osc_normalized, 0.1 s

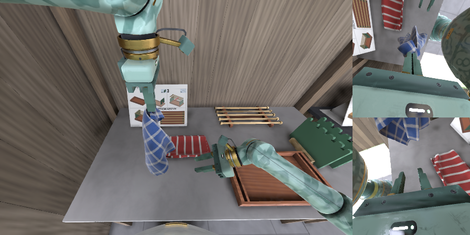R 325 -87 205, 7 82 -57, 100 -9 -1, 34. L 357 64 475, 1 1 -100, -100 0 -1, 2. Base. Head 0 44. Camera 117 0 665, 72 0 -69, 0 -100 0

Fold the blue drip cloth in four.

[0.000, 0.000, 0.000, 0.000, 0.000, 0.000, 0.37, 0.000, 0.000, 0.000, 0.000, 0.000, 0.000, 1.00, 0.000, 0.000, 0.000, 0.000, 0.000]
